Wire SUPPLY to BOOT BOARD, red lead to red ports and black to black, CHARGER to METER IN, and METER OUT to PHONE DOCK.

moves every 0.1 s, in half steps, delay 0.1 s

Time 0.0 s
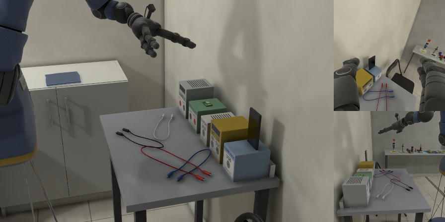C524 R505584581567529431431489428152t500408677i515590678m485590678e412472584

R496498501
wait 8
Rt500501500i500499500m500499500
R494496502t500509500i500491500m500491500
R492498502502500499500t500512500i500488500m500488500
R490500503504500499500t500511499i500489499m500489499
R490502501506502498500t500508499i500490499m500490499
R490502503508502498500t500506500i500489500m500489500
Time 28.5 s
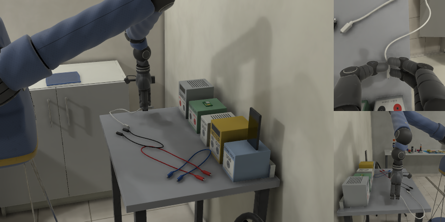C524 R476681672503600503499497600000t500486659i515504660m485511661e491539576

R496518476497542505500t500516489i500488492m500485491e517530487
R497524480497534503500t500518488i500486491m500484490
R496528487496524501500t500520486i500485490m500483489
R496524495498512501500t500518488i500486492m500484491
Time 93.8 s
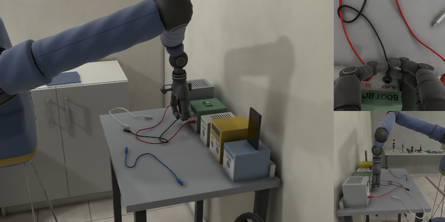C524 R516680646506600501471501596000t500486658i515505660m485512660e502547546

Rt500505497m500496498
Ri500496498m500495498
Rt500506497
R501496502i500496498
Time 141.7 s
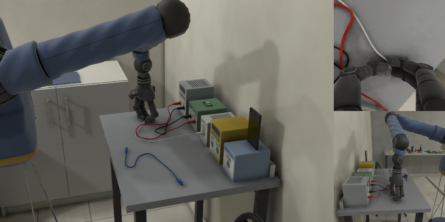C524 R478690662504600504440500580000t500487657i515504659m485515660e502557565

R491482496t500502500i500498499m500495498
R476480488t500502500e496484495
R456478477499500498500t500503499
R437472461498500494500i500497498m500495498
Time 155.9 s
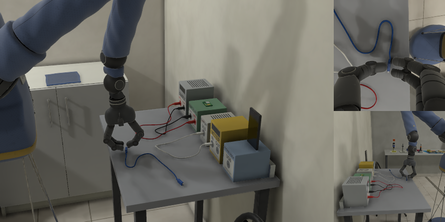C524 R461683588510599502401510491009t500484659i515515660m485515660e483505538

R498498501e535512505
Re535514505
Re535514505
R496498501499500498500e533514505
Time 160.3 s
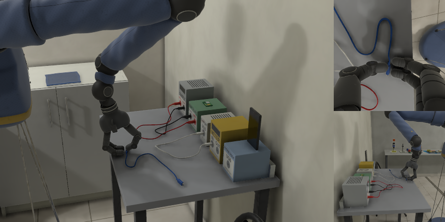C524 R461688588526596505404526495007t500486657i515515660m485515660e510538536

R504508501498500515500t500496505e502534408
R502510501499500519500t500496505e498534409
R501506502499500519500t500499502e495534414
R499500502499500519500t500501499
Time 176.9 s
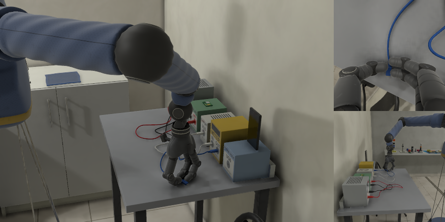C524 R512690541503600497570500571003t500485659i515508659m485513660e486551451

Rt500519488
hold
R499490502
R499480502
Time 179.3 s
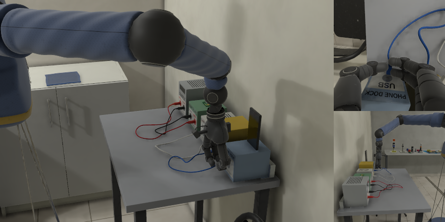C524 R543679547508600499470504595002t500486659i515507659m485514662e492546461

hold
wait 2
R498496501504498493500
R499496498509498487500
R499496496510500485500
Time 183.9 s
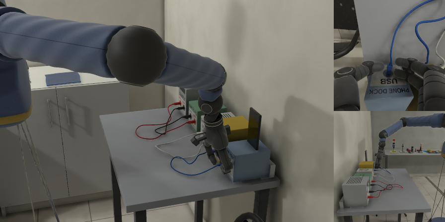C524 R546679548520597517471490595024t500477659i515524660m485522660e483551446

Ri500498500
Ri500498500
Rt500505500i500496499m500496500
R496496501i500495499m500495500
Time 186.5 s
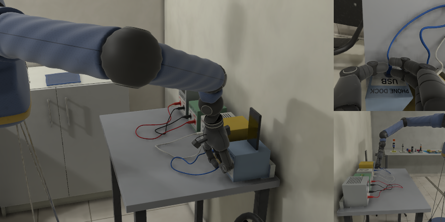C524 R546679547519596519462489592002t500486659i515507659m485514661e481551444

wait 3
R508498506
R505498505t500513491i500492495m500486492
R504498505t500501497i500504498m500497496
R503496503t500492501i500513500m500506498
R501496502t500490502i500513501m500508499
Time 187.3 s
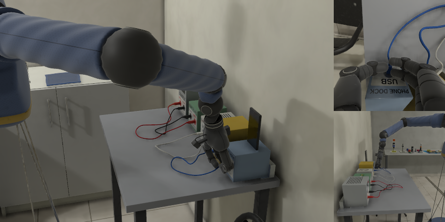C524 R546679547520596519462489592003t500486658i515509659m485514661e481552444

R496496501t500491501i500513502m500509500
Rt500496500i500506502m500504501
Ri500501500
hold
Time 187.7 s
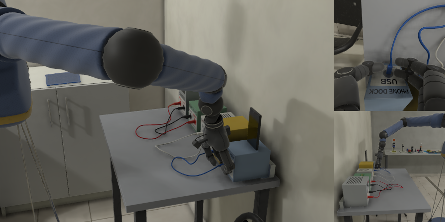C524 R546679547520596519462490592024t500476659i515523660m485522660e481552444

Rt500501500
R498496501t500497500i500503500m500503500
R496490499
R491480498e494488493
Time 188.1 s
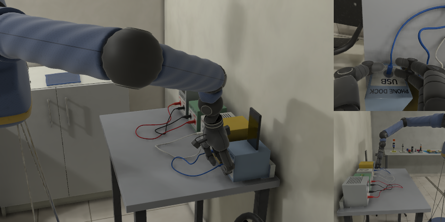C524 R546679547520596519462490592026t500475659i515524660m485523660e481552444

R486470495
R482462497
R478456504496500501500
R472450518492502502500
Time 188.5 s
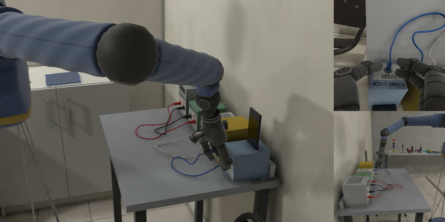C524 R543673546520596519462490592029t500473659i515525660m485525660e479549441

R469438538488502503500
R465430555487504504500e539456558
R463424568486506502500e544448571
R463422575487506499500e545448579
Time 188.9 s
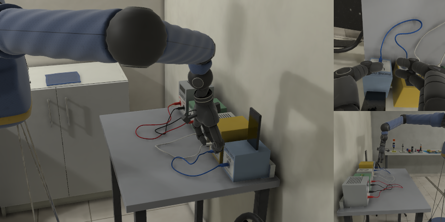C524 R537660554519598511464496593029t500473659i515525660m485525660e483542448

R464424579491506496500e539454574
R464426580495508495500e532452570
R462430581500508492500e525458561
R465432582505506488500e518464551
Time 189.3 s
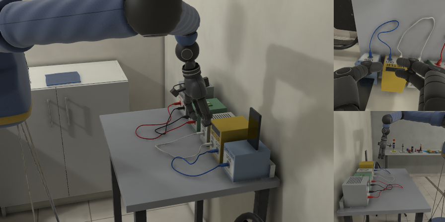C524 R530645570522597505470502595030t500473659i515525660m485525660e491531463

R467444577509504489500e513474540
R473460568510504491500
R480480549510502491500
R486498531507500494500
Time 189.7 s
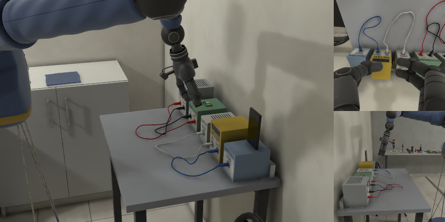C524 R524635586530595510473499596030t500473659i515525660m485525660e494524473

R492502515
R495498505502500499500
hold
hold
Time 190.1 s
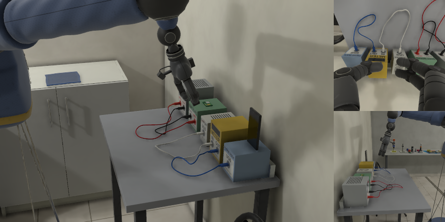C524 R523635588532594512473497596030t500473659i515525660m485525660e495524475

hold
hold
hold
hold
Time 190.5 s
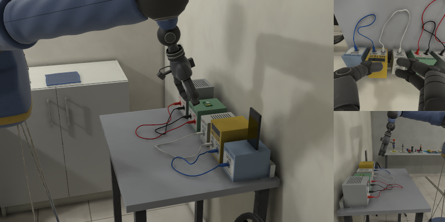C524 R523635588532594512473497596030t500473659i515525660m485525660e495525475

hold
hold
hold
hold
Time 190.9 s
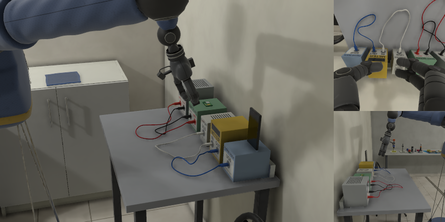C524 R523635588532594512473497596030t500473659i515525660m485525660e495525475

done
